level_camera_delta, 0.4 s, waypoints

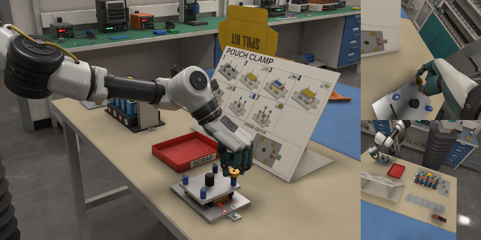R 120 435 716, 0 100 0, 91 0 -41, 5, tips 4 32 124, 26 60 126, 7 44 76, -10 40 68, -20 39 61. Base. Camera 514, 0 40 92, 100 1 0

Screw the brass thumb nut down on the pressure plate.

R500500500499499500495t514507498i491494498m500500499r500500500l500500500 B500500500
